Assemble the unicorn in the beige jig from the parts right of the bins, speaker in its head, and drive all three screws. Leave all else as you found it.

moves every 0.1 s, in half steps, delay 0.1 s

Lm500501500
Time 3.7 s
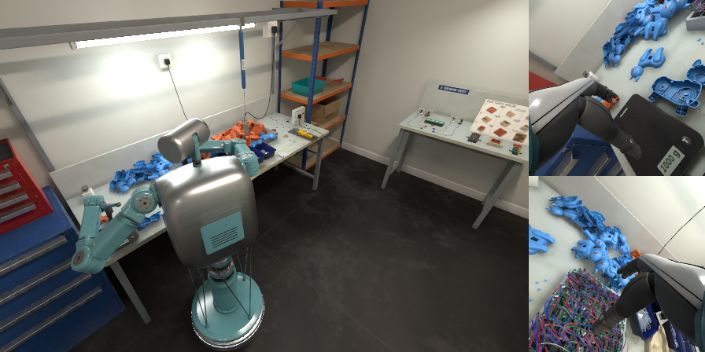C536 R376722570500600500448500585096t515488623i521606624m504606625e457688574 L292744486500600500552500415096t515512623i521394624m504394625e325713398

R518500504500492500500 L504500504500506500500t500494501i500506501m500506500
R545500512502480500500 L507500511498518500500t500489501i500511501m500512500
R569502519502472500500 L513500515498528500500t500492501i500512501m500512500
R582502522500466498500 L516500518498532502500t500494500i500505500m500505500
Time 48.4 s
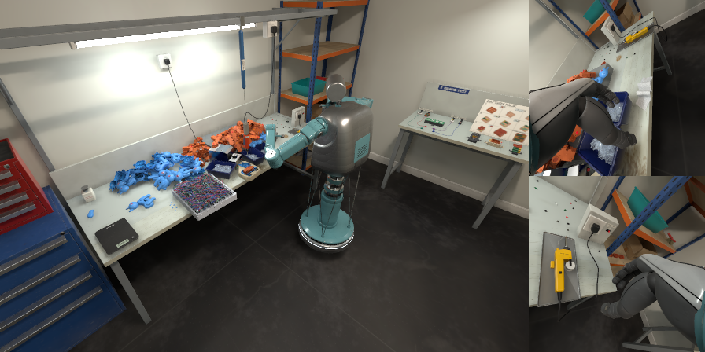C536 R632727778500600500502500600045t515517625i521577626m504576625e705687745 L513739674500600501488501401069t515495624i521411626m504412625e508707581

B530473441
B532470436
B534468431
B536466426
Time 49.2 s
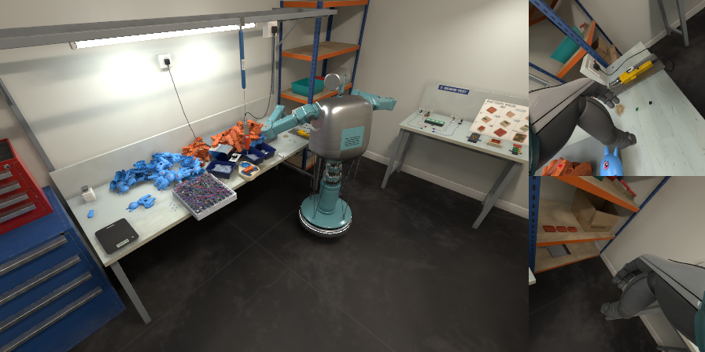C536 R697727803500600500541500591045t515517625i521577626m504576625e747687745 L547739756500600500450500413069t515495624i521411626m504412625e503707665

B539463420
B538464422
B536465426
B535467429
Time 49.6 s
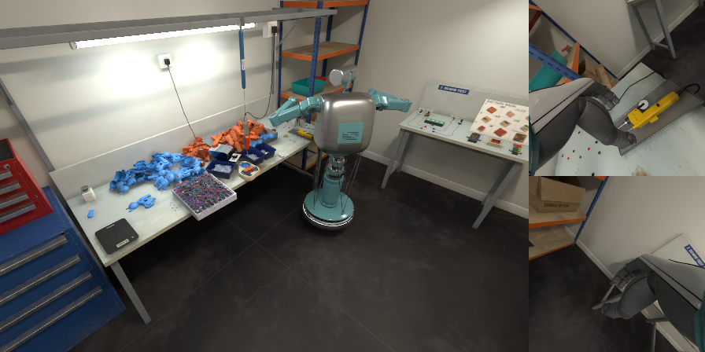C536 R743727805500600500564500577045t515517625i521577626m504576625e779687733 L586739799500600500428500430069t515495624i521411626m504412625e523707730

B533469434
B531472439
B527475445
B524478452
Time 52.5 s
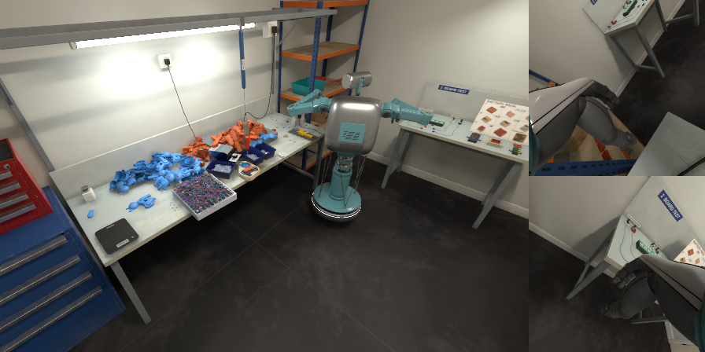C536 R794747791500600500584500554045t515517625i521577626m504576625e808706714 L642739833500600501411501455069t515495624i521411626m504412625e560719795

R500532500e504520500 L500500500e502522518
R500526498e504514500 L500502500e503518514
R500520498e502510500 L500502500e503514512
R500514498 Le501510508
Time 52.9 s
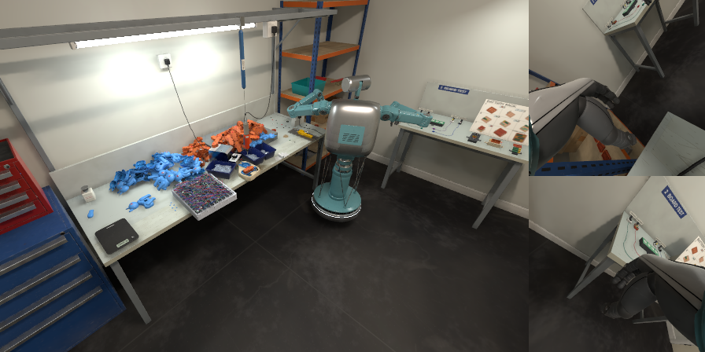C536 R794753791500600500584500554045t515517625i521577626m504576625e809709714 L642739833500600501411500455069t515495624i521411626m504412625e561723799

hold
L500502500
hold
hold
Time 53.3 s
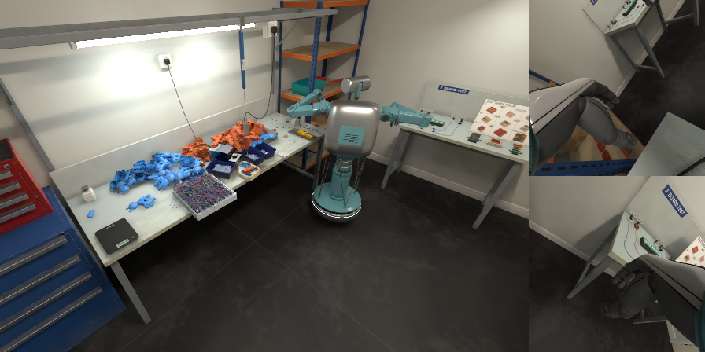C536 R794753791500600500584500554045t515517625i521577626m504576625e809709714 L642739833500600501411501455069t515495624i521411626m504412625e561724799

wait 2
Lm500501500
Lt500504500i499495500m500513496
Lt500510500i497489500m501535480
Lt500515499i495485498m501540462
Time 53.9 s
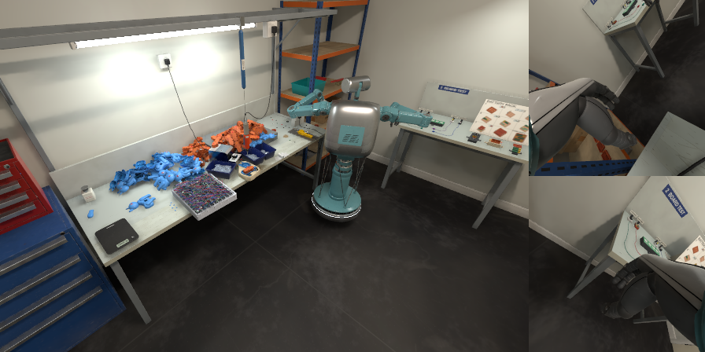C536 R794754791500600500584500554045t515517625i521577626m504576625e809709714 L642739833500600500411500455067t515499625i520406626m505427620e561724799

Lt500513499i495488498m501529459
Li498494498
Lt500503499i499498499
Lm501501493
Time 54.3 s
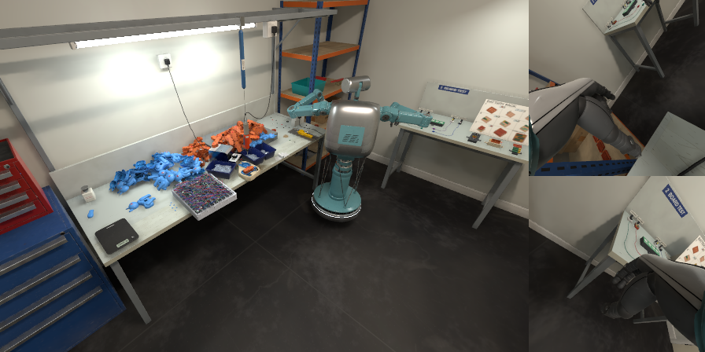C536 R794754791500600500584500554045t515517625i521577626m504576625e809709714 L642739833500600500411500455071t515511623i516395624m505456580e561724799

hold
hold
hold
Lm500500499
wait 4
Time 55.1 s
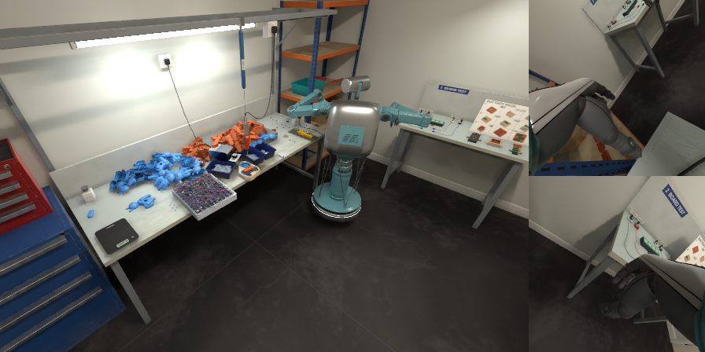C536 R794754791500600500584500554045t515517625i521577626m504576625e809709714 L642739833500600500411500455072t515512623i516395623m506456574e561724799

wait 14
R490500503500488500500 L469488511t500492501i500509502
R479500506500476500500 L434476522500498500500t500486502i500515502
R471498507500468500500 L409466527500496500500t500485499i500518495e445438441
R471498509500464500500 L403464531500496500500t500487493i500514490e455448442
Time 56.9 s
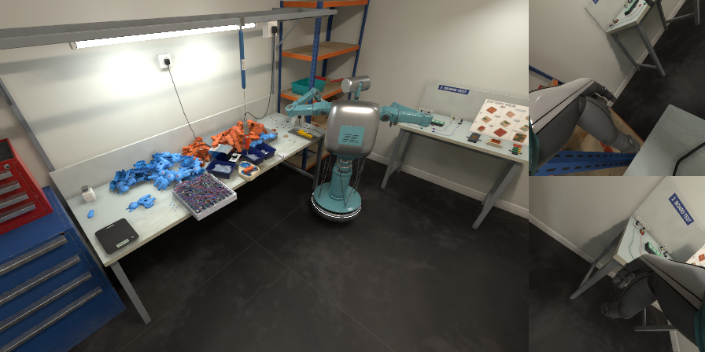C536 R790754792500600500575500566045t515517625i521577626m504576625e809706712 L630735837500600500411501454052t515500624i516410624m506456574e553716791

R471498511500462500500 L402462533502496500500t500488486i500512483e478486460
R469498511500462500500 L398462533t500489485i500510488e494518477
R469498509500462500500 L396462532500496500500t501490489i501510493
R469498509500462500500 L396462532500496500500t501487494i501510498
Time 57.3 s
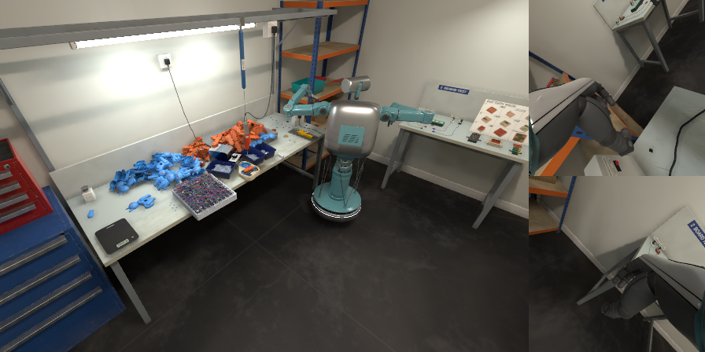C536 R784753794501600500554500584045t515517625i521577626m504576625e809700711 L609727844501600501413502451029t516485609i516425608m506456574e551716785

R469500509500462502500 L398462533500496500500i501511499
R471500511500462502500 L398466535t501490499i501505500
R471498511500464500500 L394474534500496502500t501493500i501505500
R469498509500464500500 L392486534502494502500t501495500
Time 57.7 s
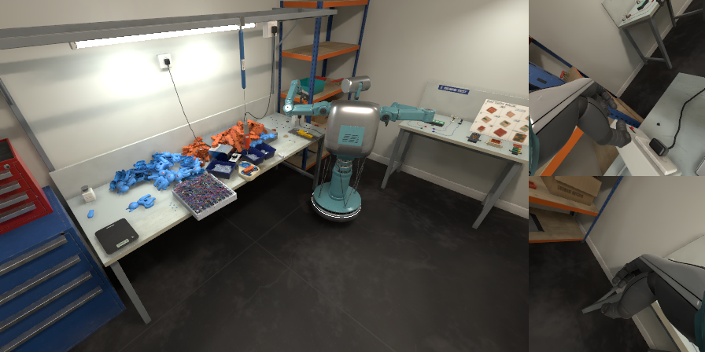C536 R777753796501600500529500596045t515517625i521577626m504576625e809698711 L587720851502600501414502450013t517473607i518434608m506456574e550712785

R469498509500462500500 L394506534502494500500t500502500i500501500
R469498511500462500500 L398528533500494500500t499503499i500504499m500500499
R469500511500462502500 L407550531500492502500t500502500i500501500m500500501
R471500509500462502500 L415568530502492502500m500500501
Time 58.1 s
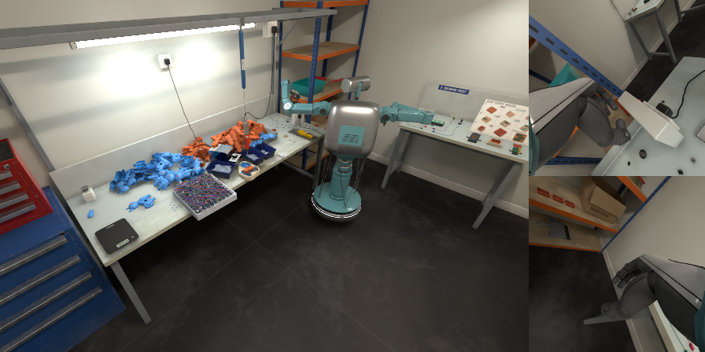C536 R771753798500600500501500600045t515517625i521577626m504576625e809705712 L565724858503600502416504446012t517474606i518437607m506457574e549710785

R471498509500462500500 L425584525502494502500t501495499i501503499m500500499
R469498511500462500500 L436594522502494502500t500498500i499500500m499500500e504520502
R469500511500464500500 L444594521500494500500t500498499i500501499m500500499
R469498509500464500500 L448586517500494500500t500499501i500499501m500500501
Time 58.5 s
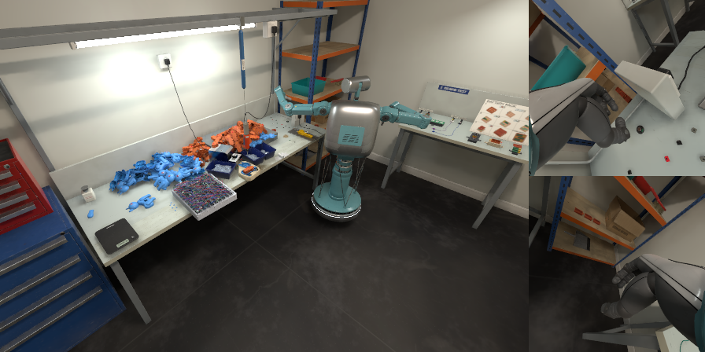C536 R764752801500600500473500596045t515517625i521577626m504576625e809715716 L551743863503600503418504442008t518471606i518438607m506457574e550713786

R469498509500462500500 L463564513t500499500
R471500509500462500500 L477542508502496502500i500499501
R471500509500464500500 L489520505
R473498507500466500500
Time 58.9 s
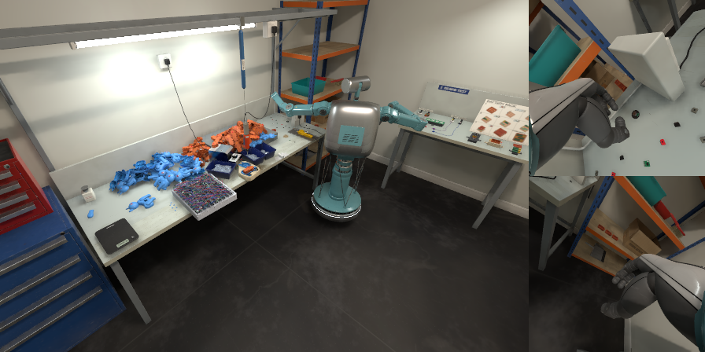C536 R758752802500600500451500587045t515517625i521577626m504576625e808721722 L545753865503600504420505440008t518470606i518437608m506457574e552716789

R479498506500474500500
R488500503500484500500
R494500501
hold
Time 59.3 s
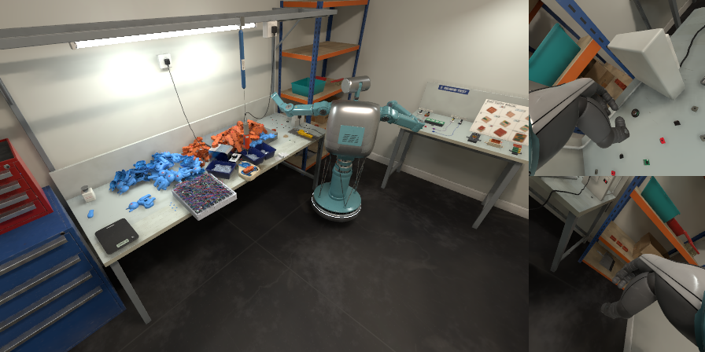C536 R755752803500600500437500577045t515517625i521577626m504576625e806725727 L545753865502600504420504440008t518469606i518437608m506457574e552716789

R500500500500500500500
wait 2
L509520509
L522542520
L531560529
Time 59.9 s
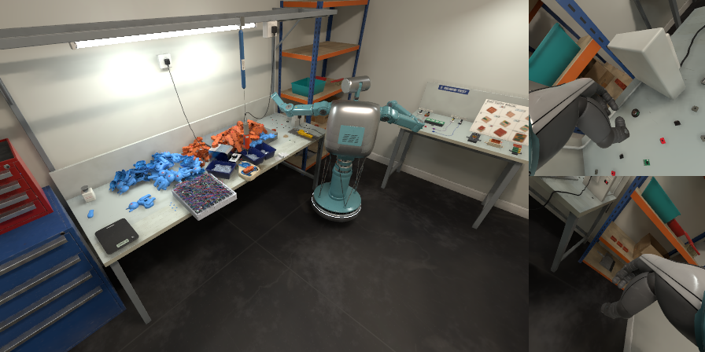C536 R754752803500600500437500577045t515517625i521577626m504576625e806726728 L546756866502600504420504440008t518470606i518437608m506457574e553718790

L533566533
L533564531500502500500
L530556527
L520540518
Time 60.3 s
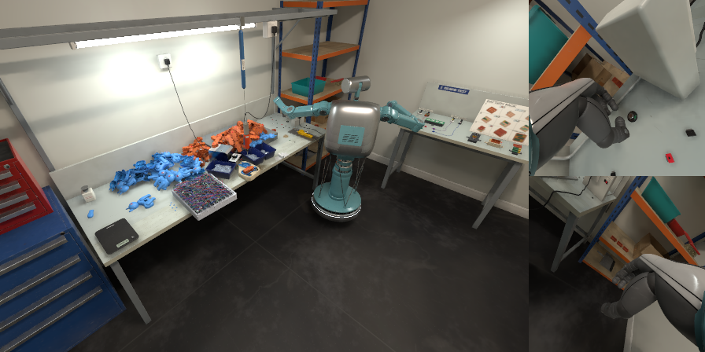C536 R754752804500600500437500577045t515517625i521577626m504576625e806726728 L553769873502600504420504441008t518469606i518437608m506457574e559725795

L511524511
L506510505500500500500
hold
L500500500
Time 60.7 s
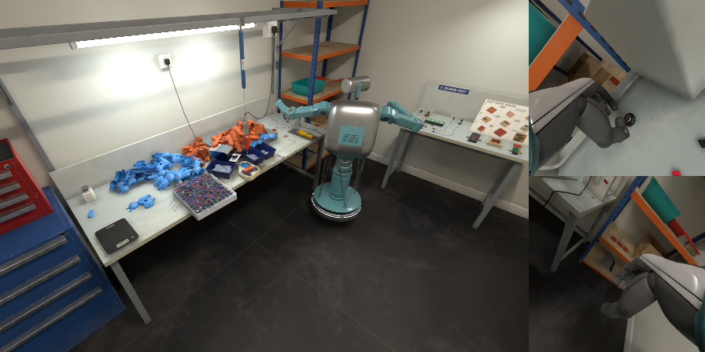C536 R754752804500600500437500577045t515517625i521577626m504576625e806726728 L556774875502600504420504441008t518469606i518437608m506457574e560727797

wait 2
L500514500
L500528500
L500532500
L500526500
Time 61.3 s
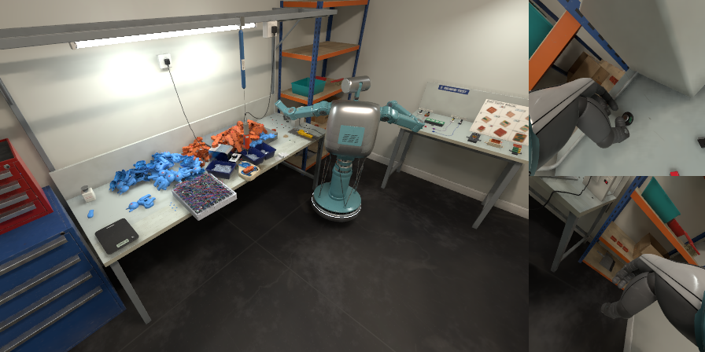C536 R754752803500600500437500577045t515517625i521577626m504576625e806726728 L556777875503600504419504441008t518469606i518437608m506457574e561728797

L500518500500498500500
L500512500
L500506500
hold
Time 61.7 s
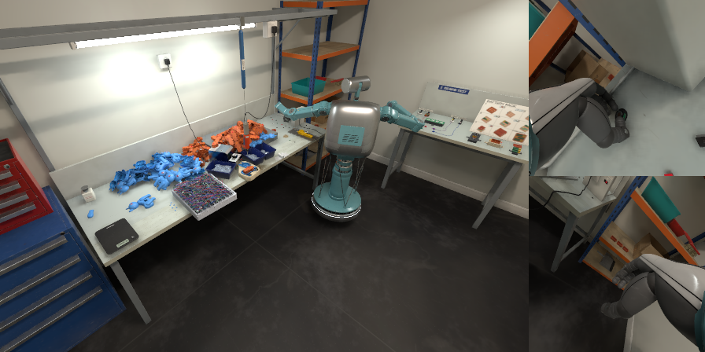C536 R754752803500600500437500577045t515517625i521577626m504576625e806726728 L556781875503600504420504440008t518469606i518437608m506457574e562729798

hold
Lt500495500i500505500
hold
Li500505500
Li501505500
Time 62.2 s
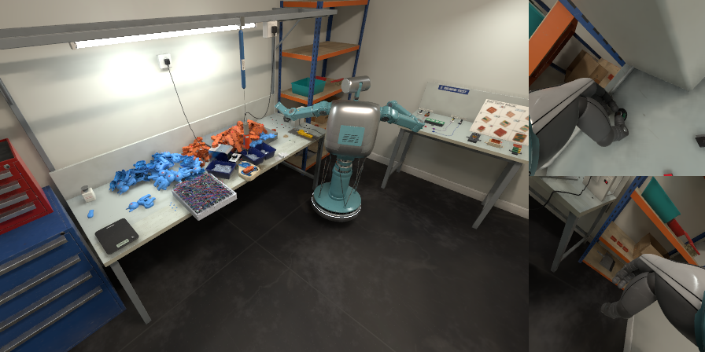C536 R754752803500600500437500577045t515517625i521577626m504576625e806726728 L556781875503600504420504440002t518465606i518441608m506457574e562729798

Lt500503500i500501500
Lt500501499i500502499m500500499
Lt500499498i500502498m500500497
Lt501497499i501503498
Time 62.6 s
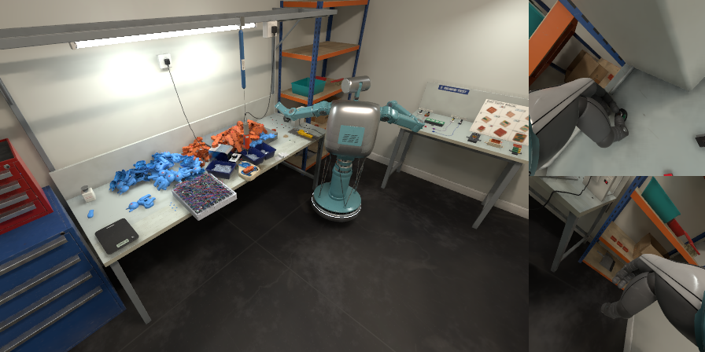C536 R754752803500600500437500577045t515517625i521577626m504576625e806726728 L556781875502600504420504440002t517467606i518443607m506457573e562729798

Lm500500497
Lm500500497
Lt500497499i500504499m500500497
Lm500500497
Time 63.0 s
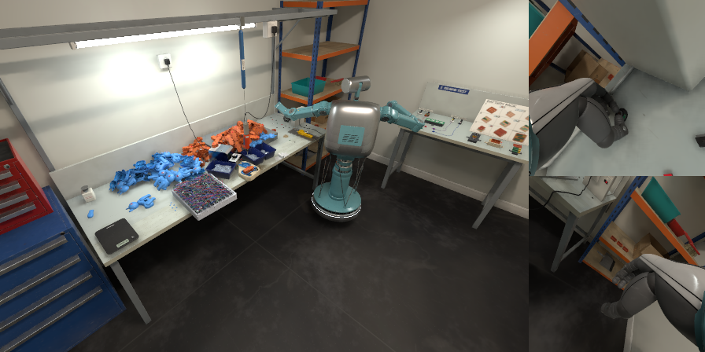C536 R754752803500600500437500577045t515517625i521577626m504576625e806726728 L556781875502600504420504440001t518466606i519443607m506456570e562729798

Lt500497499m500500497
L500496500
L500488500m500500497
L500464502t500496498i501505498m500500497
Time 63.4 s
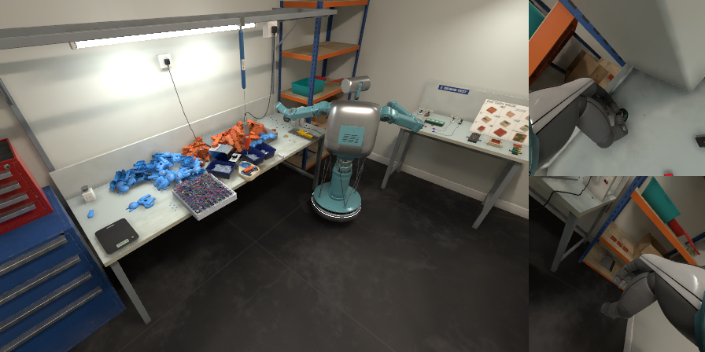C536 R754752804500600500437500577045t515517625i521577626m504576625e806726728 L556780875502600504420504440001t518466606i519444608m506456566e562729797

L500434500
L502410500i501504498m500499498
L504398498500502500500t500498499i500502499m500499500
L512392497500504498500m500500502
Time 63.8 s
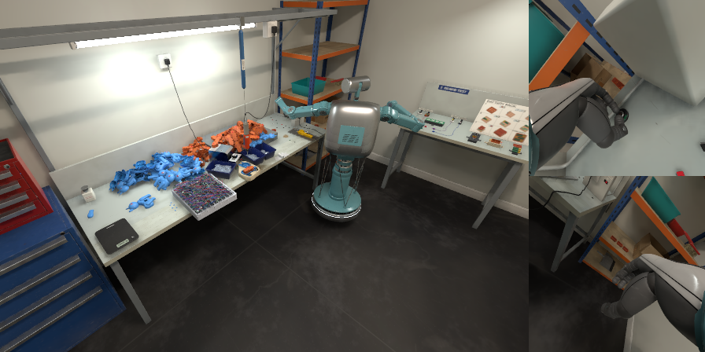C536 R754752803500600500437500577045t515517625i521577626m504576625e806726728 L556762875502600504420504441001t518466606i519444608m506456564e558723796

L525394494500506498500m500500503
L541398492500510500500m500500503e490464501
L553404491500512500500
L564412486500514500500
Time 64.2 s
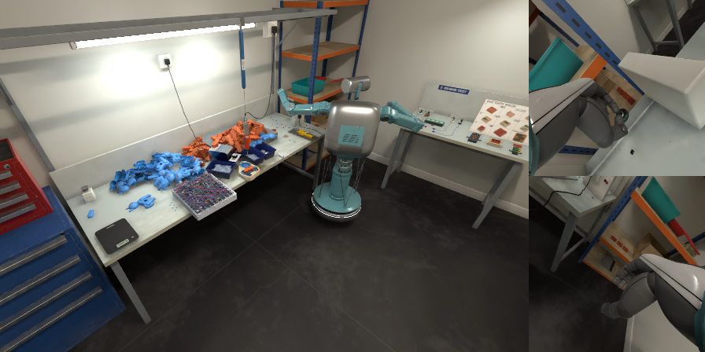C536 R754752804500600500437500577045t515517625i521577626m504576625e806726728 L562743874502600504417504445001t518466606i519444608m506456567e557717796

L574426479498514498500t500497499i500503499
L585446470498514498500i501503498
L594470461500512500500t501496498i501504498m500500499
L597494453500510500500m500500498
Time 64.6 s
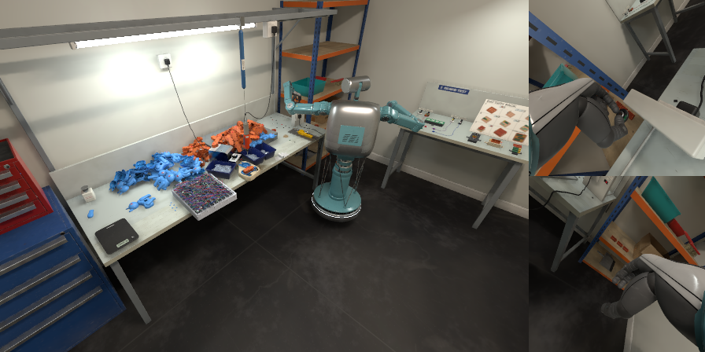C536 R754752804500600500437500577045t515517625i521577626m504576625e806726728 L582728867502600504411504454001t517466606i519444608m506456567e556715796

L597512449500508498500m500500497
L595524447500508498500
L595528447498508498500m500499498
L595528447498508498500
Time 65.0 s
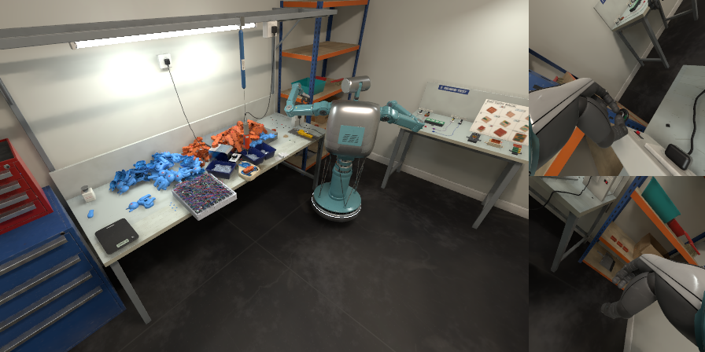C536 R754752803500600500437500577045t515517625i521577626m504576625e806726728 L600731857502600504409503459001t518466606i519444608m506456564e554717791

L595528449500508498500
L593526451500508498500
L589524452498508498500
L574520459
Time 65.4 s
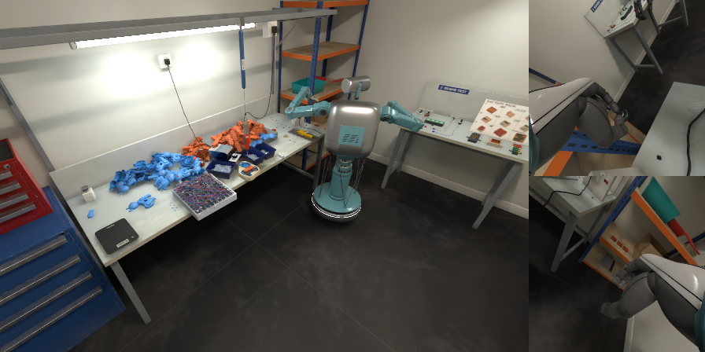C536 R754752803500600500437500577045t515517625i521577626m504576625e806726728 L620737846502600503407503464001t518466606i519444608m506455563e555723791

L553514471500504498500
L530508485
L511504495500502498500t500498499i500503498m500501501
Lm500501502
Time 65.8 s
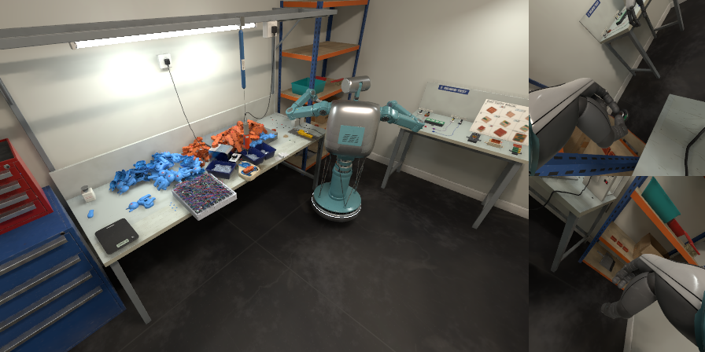C536 R754752804500600500437500577045t515517625i521577626m504576625e806725728 L630739841503600503406504467001t518466606i519444608m506455563e557725793

Lm500501503
Lm500500503
hold
hold
R500496500 L500494500
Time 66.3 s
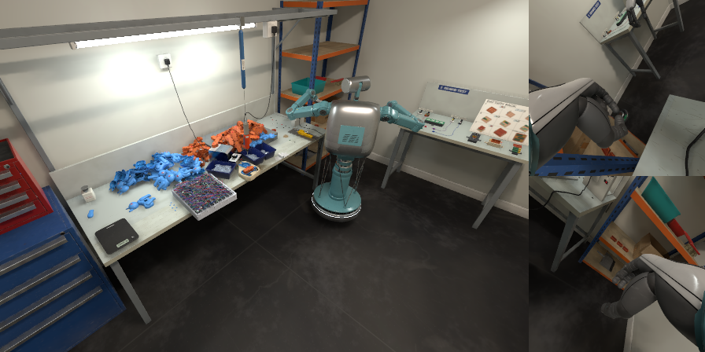C536 R754752803500600500437500577045t515517625i521577626m504576625e806725728 L630739841504600503406504467001t518466606i519444608m506456567e557725792

R500482500e498484498 L500480498e496474496
R500462500e494466495 L500462498e495450491
R500448498502500500500e492456495 L498448496502500500500e495440491
R500446498e494458499 L498446498e498444496
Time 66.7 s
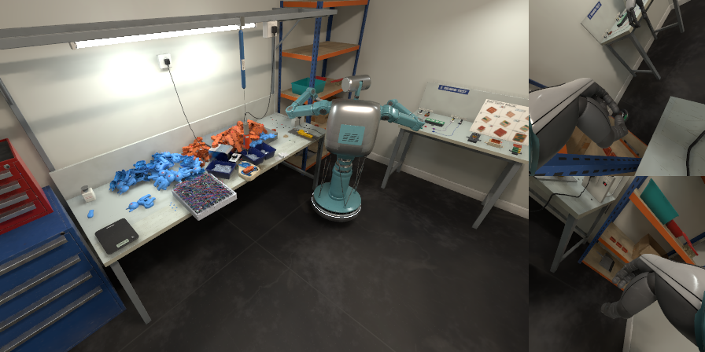C536 R754747804500600500437500577045t515517625i521577626m504576625e806722728 L630735841504600503406505467001t518466606i519444608m506456567e557720792

R500452500e494462501 L500452502e502454498
R500458502e494464501 L500458502e504460498
R500464500e492464499 L500464500e504462496
R500472500498500500500e492466497 L502472502e503462494
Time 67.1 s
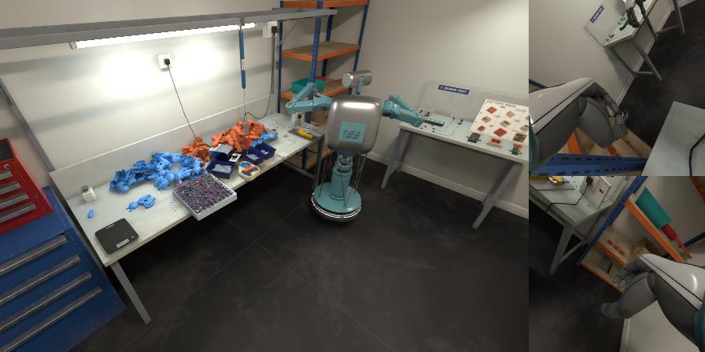C536 R754737803500600501437499577045t515517625i521577626m504576625e804713727 L629724840504600504406505467001t518466606i519444608m506456567e557709791

R500486502e492476497 L502486502498500500500e501472494
R500498502
hold
hold
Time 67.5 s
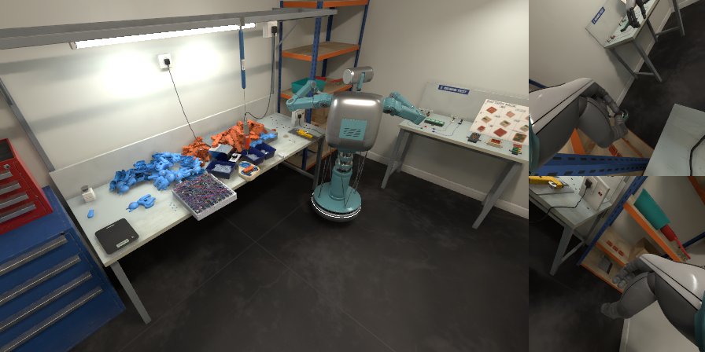C536 R754733804500600500437500577045t515517625i521577626m504576625e803708727 L630720841504600503406504467001t518466606i519444608m506456567e557704790

L500498500
hold
B498501503
B494504510
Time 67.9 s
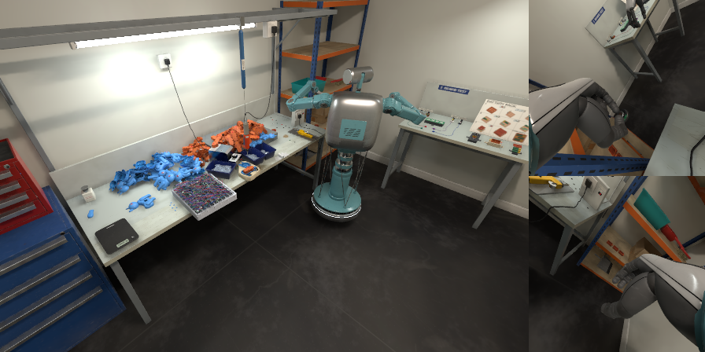C536 R754733804500600500437500577045t515517625i521577626m504576625e803708727 L630721841504600503406504467001t518466606i519444608m506456567e557704790

B489508519
B484512528
B479515536
B475518544
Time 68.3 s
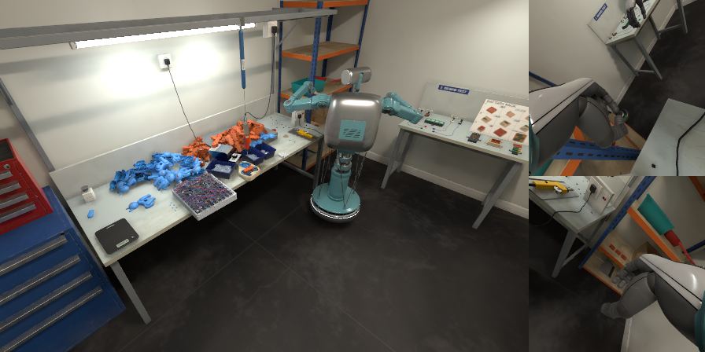C536 R743733805500600500432500573045t515517625i521577626m504576625e795708733 L616721833503600503408504461001t518466606i519444608m506456567e545704775

B470521552
B466523558
B463525564
B460527569
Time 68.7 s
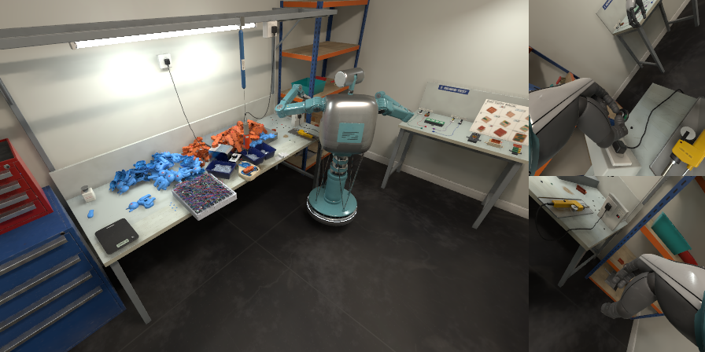C536 R714733805500600500420500561045t515517625i521577626m504576625e777708743 L584721812503600503416504446001t518466606i519444608m506456567e523704741

B457529573
B455530576
B454530579
B453530580
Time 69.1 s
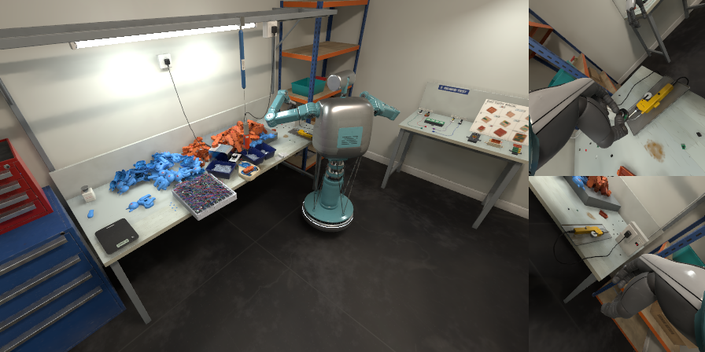C536 R676733797500600500409500541045t515517625i521577626m504576625e750708750 L547721774502600504430504428001t518466606i519444608m506456567e503704689

B453531580
B453531579
B455530577
R502500500 B457528574
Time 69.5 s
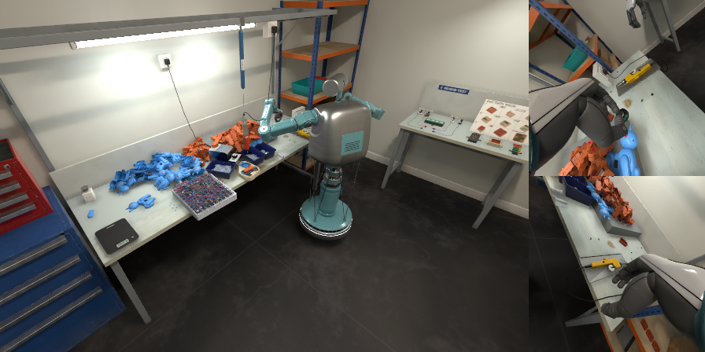C536 R642733781500600500402500520045t515517625i521577626m504576625e728708752 L521721731501600505447505415001t518466606i519444608m506456567e497704647

B459527571
B461526566
B465524560
B469521554
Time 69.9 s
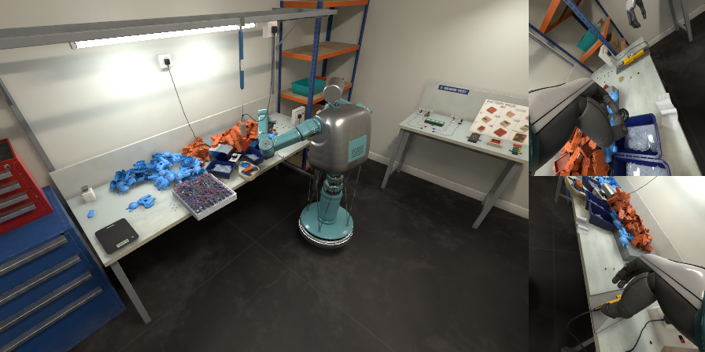C536 R609733755500600500400500496045t515517625i521577626m504576625e697708747 L504721678500600505470505405001t518466606i519444608m506456567e502704585

B473518547
B478516539
B483513530
B488509522
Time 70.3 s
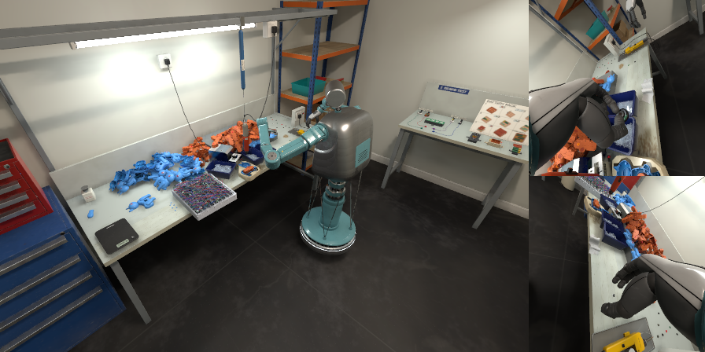C536 R595733739500600500401500484045t515517625i521577626m504576625e686708743 L501720649499600505482505402001t518466606i519444608m506456567e508704562

B493505513
B497503505
B500506500
B502515500
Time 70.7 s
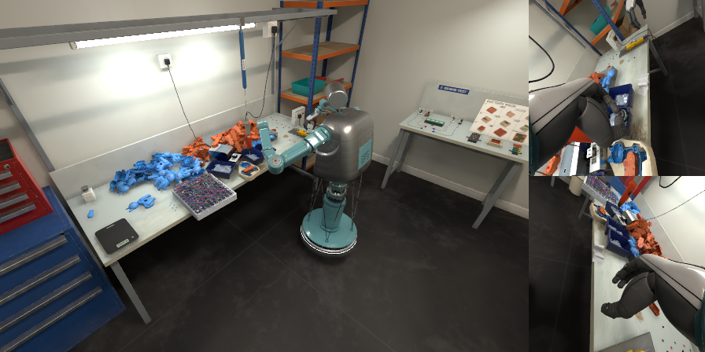C536 R590733733500600500402500479045t515517625i521577626m504576625e681708741 L500720639499600505486504401001t518466606i519444608m506456567e512704552

B503525500
B504535500
B505544500
B506551500
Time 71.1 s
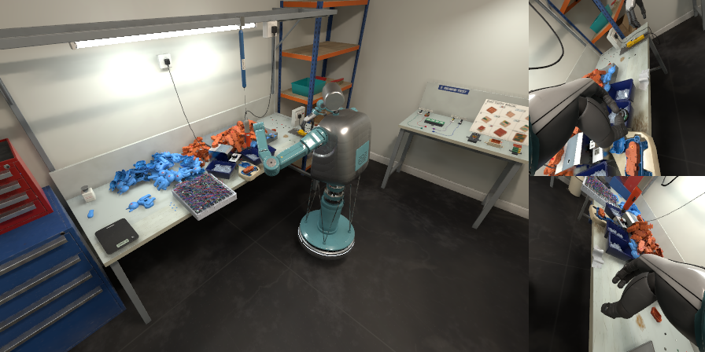C536 R583733727500600500402500479045t515517625i521577626m504576625e673708735 L493720633499600504486504401001t518466606i519444608m506456567e504704545

B506557500
B507561499
B507564499
B508566500
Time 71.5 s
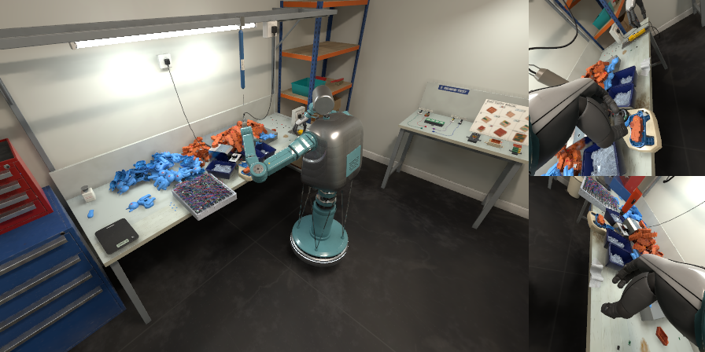C536 R561733708500600500402500479045t515517625i521577626m504576625e649708714 L471720615499600504486504401001t518466606i519444608m506456567e479704525

B508567500
B507565500
B507562499
B507558499
